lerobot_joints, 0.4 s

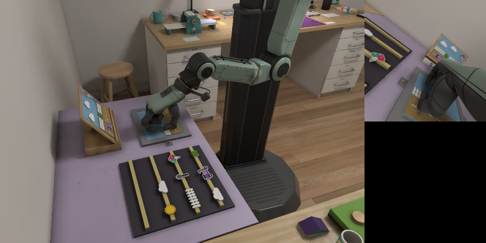R joints 75 3 106 -10 -65 14, 207 -532 3, 1 -14 -99, 3 -99 14, 12, tips 22 35 128, 23 78 131, 8 52 89, -14 48 80. Torso joints 655. Base. Camera 940 -638 577, -78 20 -59, 25 97 -1
{"j1.pos": 74.9, "j2.pos": 2.9, "j3.pos": 105.9, "j4.pos": -10.0, "j5.pos": -65.2, "j6.pos": 13.7, "grip.pos": 10, "thumb_x.pos": 21.9, "thumb_y.pos": 34.8, "thumb_z.pos": 127.5, "index_x.pos": 23.2, "index_y.pos": 78.5, "index_z.pos": 130.5, "middle_x.pos": 8.0, "middle_y.pos": 52.5, "middle_z.pos": 89.5, "ring_x.pos": -13.5, "ring_y.pos": 48.4, "ring_z.pos": 79.8, "t1.pos": 654.7, "forward.pos": 0.0, "left.pos": 0.0, "turn_left.pos": 0.0}

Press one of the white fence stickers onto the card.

{"j1.pos": 75.0, "j2.pos": 2.9, "j3.pos": 105.8, "j4.pos": -10.1, "j5.pos": -65.1, "j6.pos": 13.6, "grip.pos": 11, "thumb_x.pos": 23.0, "thumb_y.pos": 33.0, "thumb_z.pos": 130.3, "index_x.pos": 22.9, "index_y.pos": 78.4, "index_z.pos": 130.4, "middle_x.pos": 8.0, "middle_y.pos": 52.6, "middle_z.pos": 89.7, "ring_x.pos": -13.5, "ring_y.pos": 48.4, "ring_z.pos": 79.6, "t1.pos": 654.3, "forward.pos": 0.0, "left.pos": 0.0, "turn_left.pos": 0.0}
